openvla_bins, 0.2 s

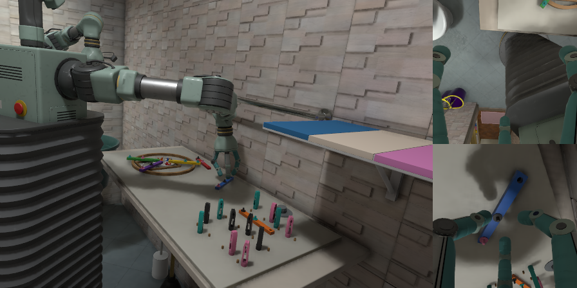R 42 113 1121, 6 98 18, 89 3 -46, 40, tips 0 -28 147, 24 14 147, -24 14 147. L -517 -247 1211, -10 96 25, 93 18 -33, 142, tips 0 82 147, 71 -41 147, -71 -41 147. Base. Camera 1279, 10 -96 -25

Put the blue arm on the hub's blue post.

128 128 128 128 128 128 71 128 128 128 128 128 128 128 128 128 128 128 128 128 128 128 255 128 128 128 128 128 128 128 128 128 128 128 128
